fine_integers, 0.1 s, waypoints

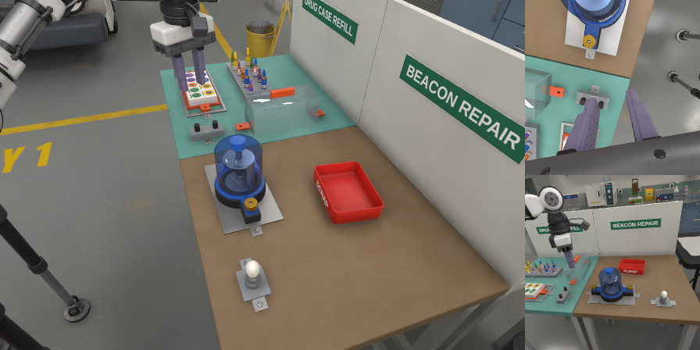R 661 -99 1002, 1 0 -100, -96 -27 -1, 33. Camera 481 -725 1322, 36 64 -68, 88 -48 1
66093,-9880,100231,-25017,18987,-137,3251

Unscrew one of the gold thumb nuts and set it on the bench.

69697,-13113,98754,-23815,20483,-138,3251
